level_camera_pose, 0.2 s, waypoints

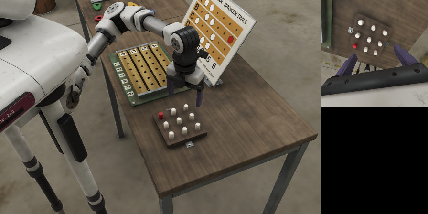R 46 694 726, 0 100 0, 83 0 -56, 98. Base. Camera 1722, -4 71 70, 100 5 0
R511673431500600500583500444098 B500500500

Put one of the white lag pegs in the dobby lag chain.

R513688448499600500579501439033
